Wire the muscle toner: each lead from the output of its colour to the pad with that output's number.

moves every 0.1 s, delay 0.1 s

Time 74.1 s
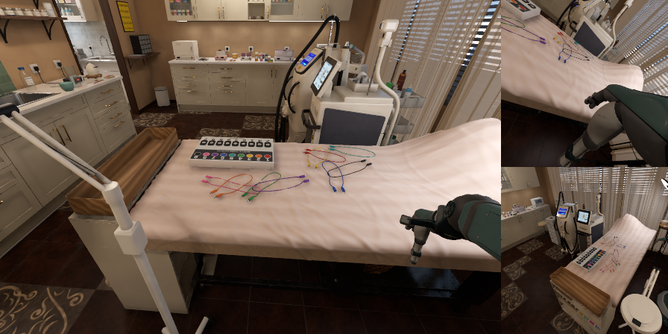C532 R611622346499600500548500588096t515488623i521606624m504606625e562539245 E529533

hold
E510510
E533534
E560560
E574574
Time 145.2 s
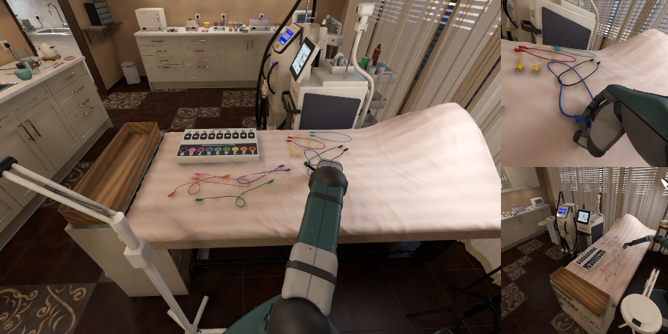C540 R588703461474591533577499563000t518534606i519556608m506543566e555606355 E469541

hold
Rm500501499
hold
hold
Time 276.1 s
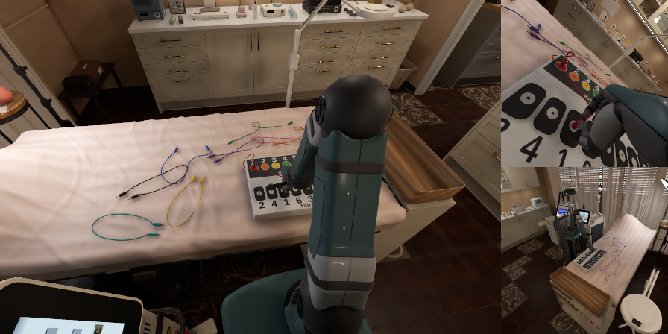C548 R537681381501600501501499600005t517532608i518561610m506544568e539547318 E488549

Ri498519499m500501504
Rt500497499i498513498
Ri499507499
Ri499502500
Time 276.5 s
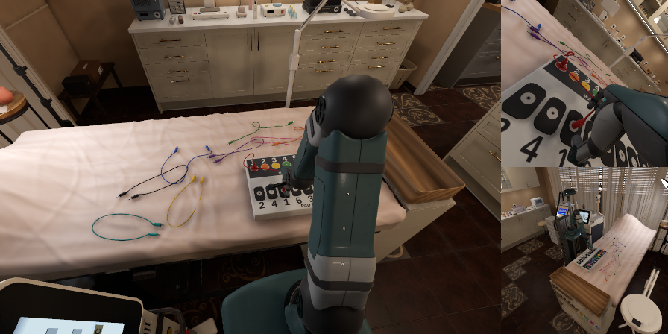C548 R537681381501600501501499600039t515512611i515589611m506544574e539547318 E488549

R501499500i500499501
Ri500497501
R500499500i500496501
R500498500i500495500
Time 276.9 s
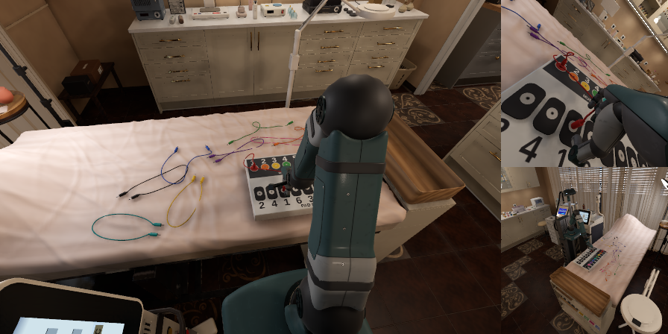C548 R537680381501600501501499600039t515512611i514589611m506544574e539547318 E488549

R500496500i500495500
R500494500i501495500
R500490500
R500485500
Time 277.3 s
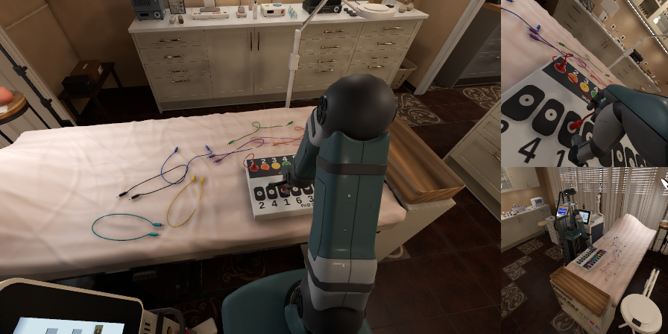C548 R537678381501600501501499600036t515512611i515582612m506544574e539545315 E488549

R500479499
R500475500
R500476506500498499500
R500480514500496497500
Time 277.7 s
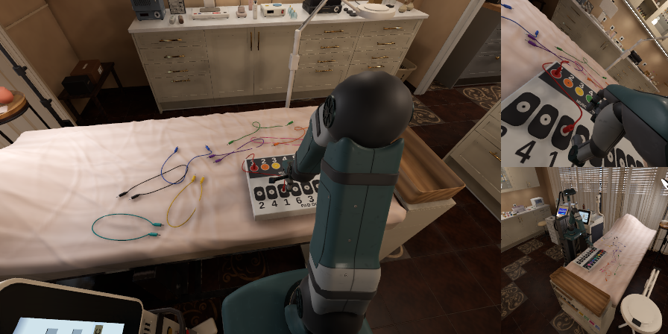C548 R537669381501600501501499600035t515512611i515581612m506544574e539540306 E488549

R500487527500495496500
R500493540500494496500
R500497548500494496500
R500499551500494496500
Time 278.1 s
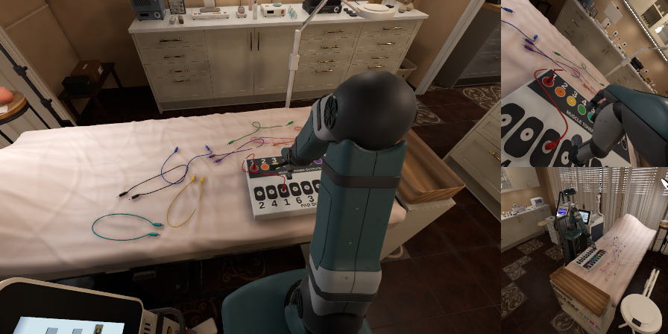C548 R537664395506600501493500600035t515512611i515581612m506544574e539543312 E488549

R500500551501494496500
R500500551501494496500
R500500551501494496500
R500500551502494496500
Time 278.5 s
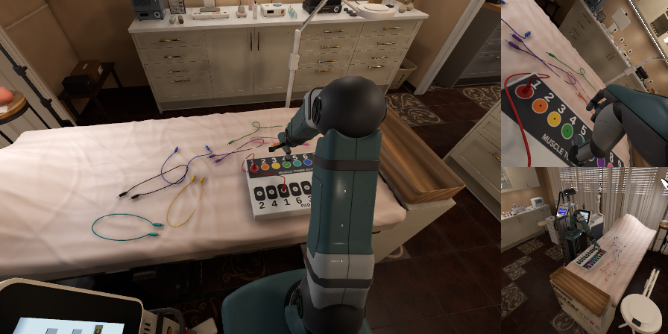C548 R537664414512599501485500599035t515512611i515581612m506544574e539550322 E488549

R500500551502495496500
R500500551502495496500
R500500550502495496500
R499502550502495496500
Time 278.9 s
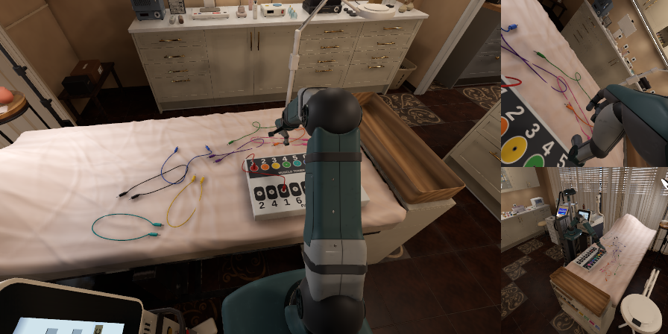C548 R538663439518598504476500597035t515512611i515581612m506544574e539565337 E488549

R499511547502495496500
R500523541502495496500
R500536528
R500544516501498499500
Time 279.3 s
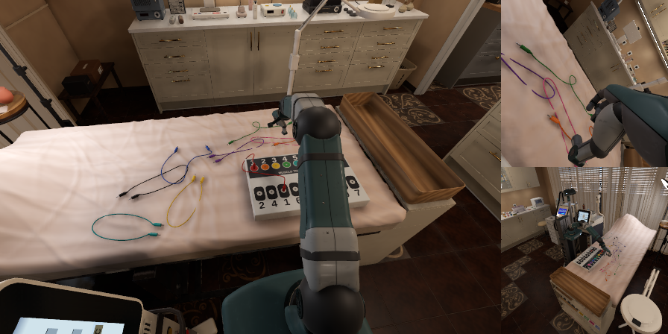C548 R538668456523597507470501595035t515512611i515581612m506544574e538580346 E488549

R500544508501498499500
R500540505
R500531504
R500522503501499500500
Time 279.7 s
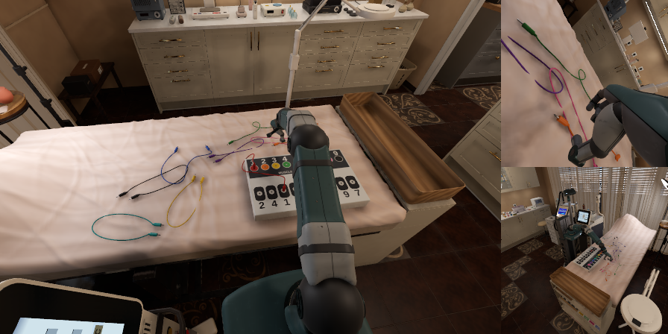C548 R538686461524597508467501595035t515512611i515581612m506544574e538596352 E488549

R500511502
R500503500501500500500
hold
hold
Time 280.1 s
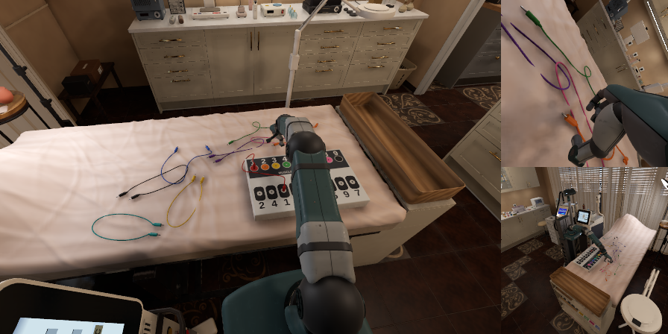C548 R538692462525597509467500594035t515512611i515581612m506544574e538601353 E488549

Rt501505496i501494496
Rt502512496i502488496
hold
Rt501504498i500499498
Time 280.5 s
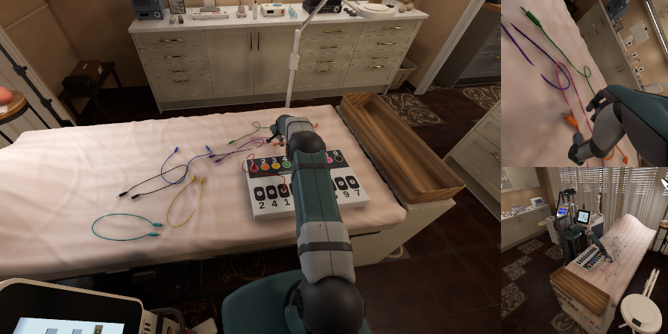C548 R538692462525597509467500594027t516517608i516575609m506544574e538601353 E488549

Rt501509497i501493497m500500498
Rt500500499i500498500m500499500
Rt500499500m500500501
Rt500499500i500498500m500500501
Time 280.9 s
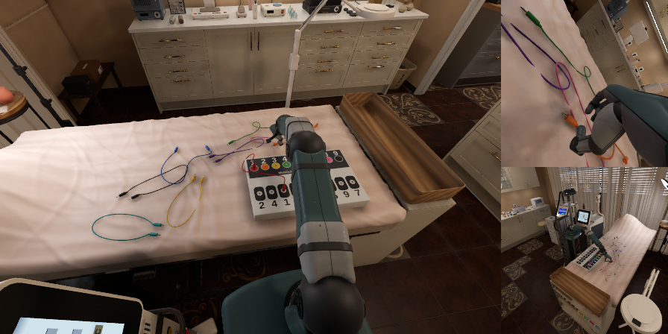C548 R538692462525597509467500594015t517526605i517568607m506543574e538601353 E488549

Rt501510497i502490496m500500497
Rt500502500i500497499m500500499
R500501500t500499501i499503501m500500501
R499507500i499507503
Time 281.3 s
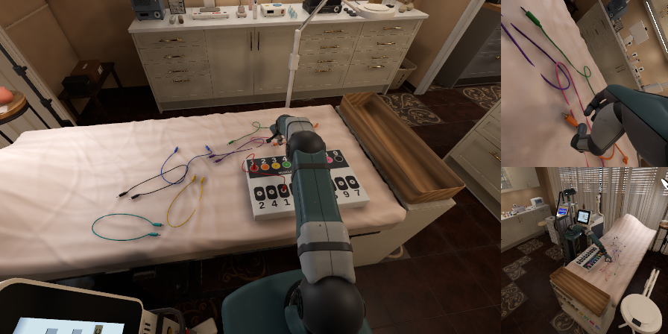C548 R538692462525597509467500594008t517530604i518562605m506543572e538601353 E488549

R498513501
R499515501
R499514500
R500511500500500500500
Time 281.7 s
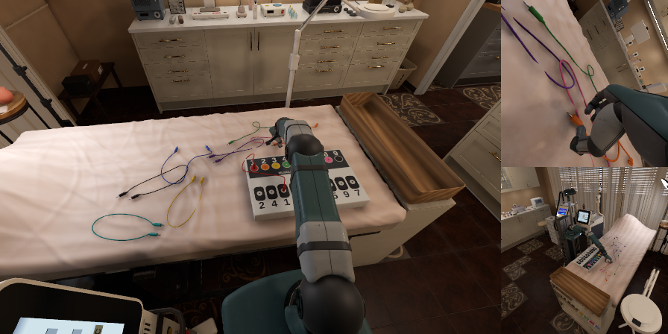C548 R537697462524597509467500594015t517526606i517569608m506543574e538605353 E488549

R500508500
hold
hold
Rt500504500i500495500
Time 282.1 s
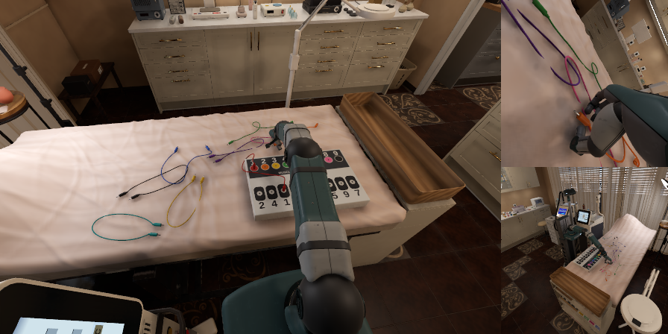C548 R537700463524597509467500594015t517526606i517569608m506543574e538607354 E488549

hold
hold
Rt500502500i500495500
Rt500502500
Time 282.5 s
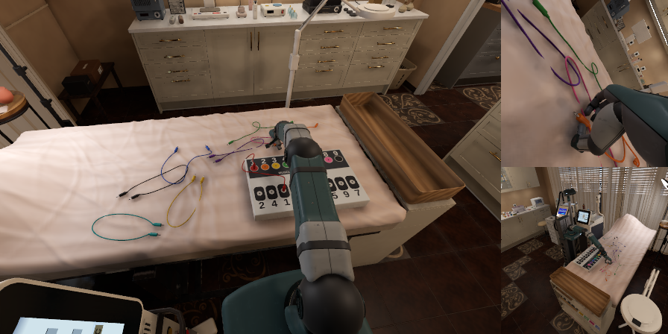C548 R537700462524597509467500594009t517529606i518564607m506543574e538607354 E488549

Ri500495500
Rt501503500i501495500
Rt500501500
Rt500498500i500495500
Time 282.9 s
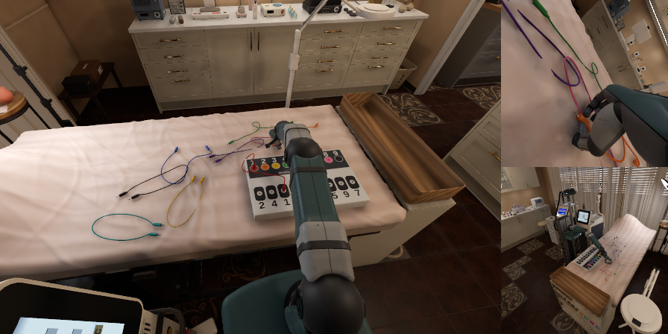C548 R537700462524597509467500594005t518532606i518559608m506543574e538607354 E488549

R500501500i500495500
Ri500495500
Ri501495500
Ri501495499
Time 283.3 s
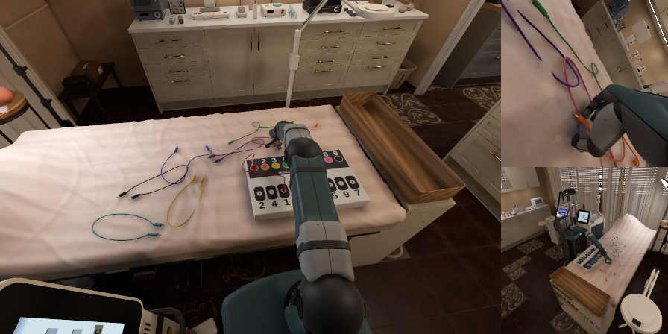C548 R537700463524597509467500594005t517529606i519555608m506543574e538607354 E488549

Ri501495499
Rt500502500i500498499
Rt501506498i501495497m500500498
Rt501509497i501492495m500500497
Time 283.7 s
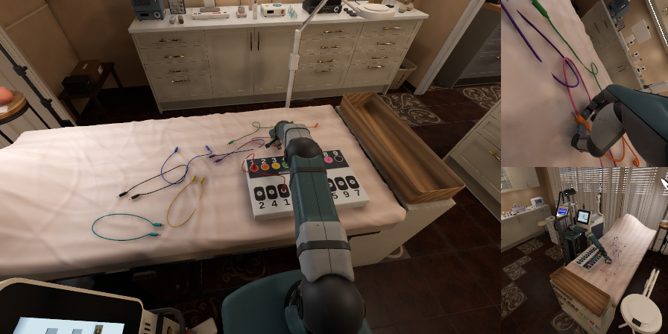C548 R537700463524597509467500594003t518531606i519554608m506543574e538607354 E488549

Rt501509496i502491494m500500497
Rt500508496i502490494m500500497
Rm500500497
Ri501489494m500500497
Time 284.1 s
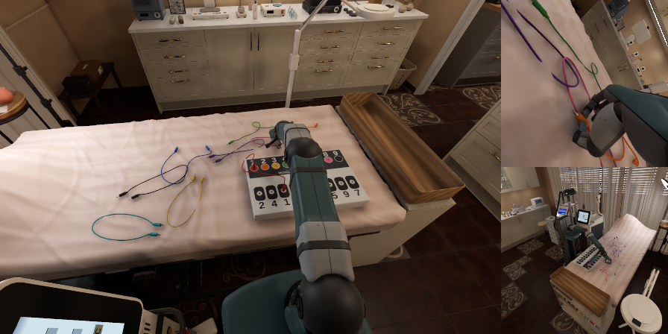C548 R537700463524597509467500594000t518534606i521555609m506544571e538607354 E488549

hold
Rt500507497m500500497
hold
hold
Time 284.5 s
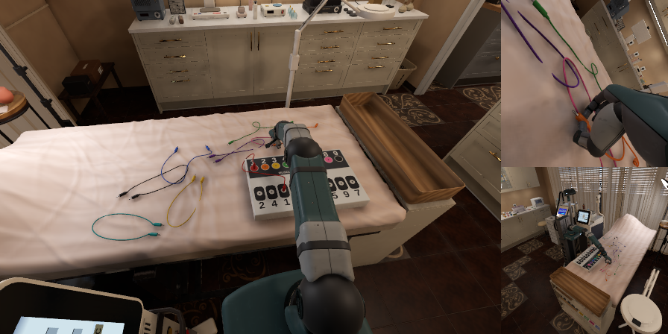C548 R537700463524597509467500594000t518534606i519555609m506544567e538607354 E488549

Ri503488493m500500497
hold
hold
Rm500501498
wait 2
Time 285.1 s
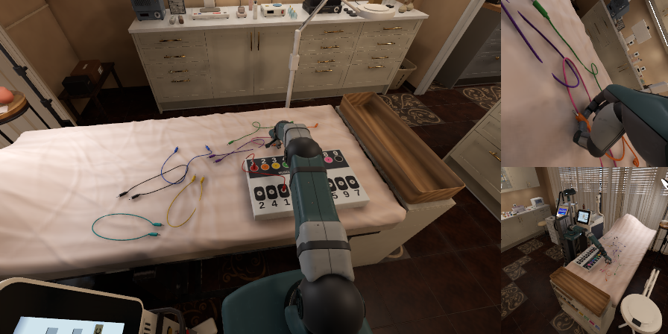C548 R537700463524597509467500594000t518534606i518555609m507544563e538607354 E488549

R498501498499503503500
R495499494498507506500i502489494
R493497491497510508500t501506497
R491495490497512510500t501505497i502490494
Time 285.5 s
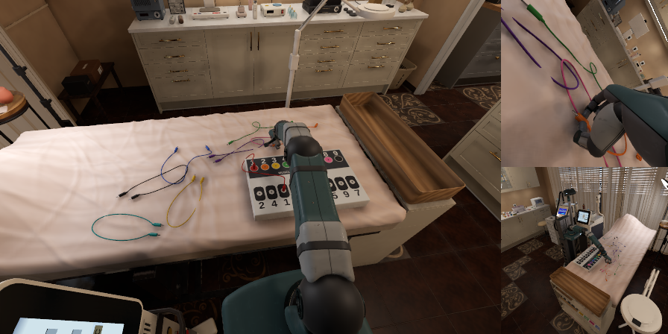C548 R535700461519598505474500596001t517534606i521555610m507545562e537606353 E488549

R490495490498513511500t501503499i498492496
R490495490499513511500t501502499i496493496m500500501
R490495490499513511500m500500502
R490497491499513511500
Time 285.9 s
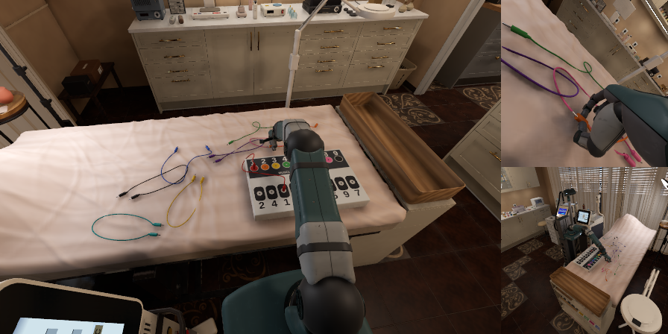C548 R531698456504600501493500600001t518534607i520555610m507545563e537599352 E488549

R490500492500513511500m500500502
R490501493500513511500
R490504493501513511500
R490505494502513511500
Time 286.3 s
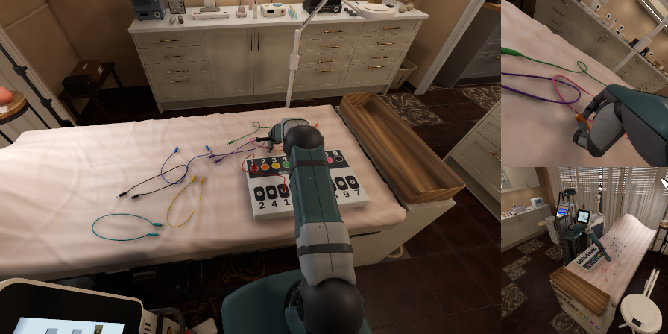C548 R526698453487599501513500599001t518534607i518555610m507545565e535595351 E488549

R489505494502513511500
R490505495503512511500
R491506495503509509500
R493505496502507507500
